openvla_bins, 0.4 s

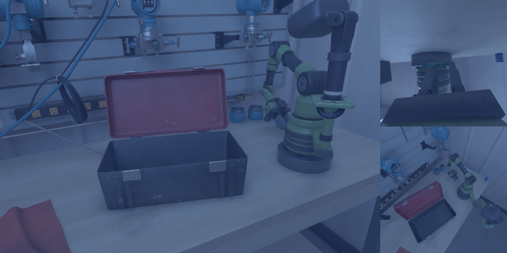R 394 -8 1042, 27 83 -48, 93 -9 36, 23. Camera 449, -4 -93 -36

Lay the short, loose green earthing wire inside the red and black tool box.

109 103 85 148 110 139 0
